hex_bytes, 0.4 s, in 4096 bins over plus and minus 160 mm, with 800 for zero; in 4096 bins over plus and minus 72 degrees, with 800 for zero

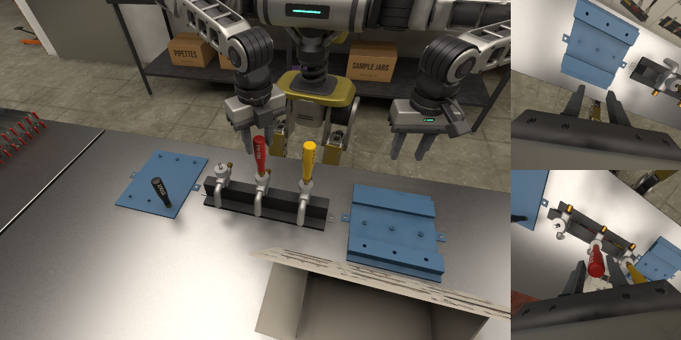R -24 413 462, 0 100 0, 90 0 43, 38. L 292 441 436, 0 100 -1, -99 0 12, 40. Base. Camera 1498, -6 73 68, 100 8 0

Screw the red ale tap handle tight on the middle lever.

8017FB7FA8057FF307A82800800800800800800A3E800800800
